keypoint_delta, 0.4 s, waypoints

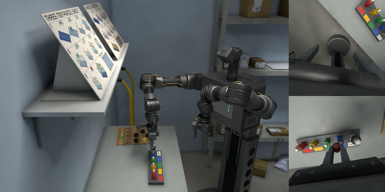R 41 924 1431, 1 100 0, -6 0 100, 20. L 316 774 1249, 0 100 0, -50 0 87, 110. Base. Camera 1060, 0 37 93, 100 1 0

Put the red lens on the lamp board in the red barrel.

R507501347499501504499501495 L500500500 B500500500
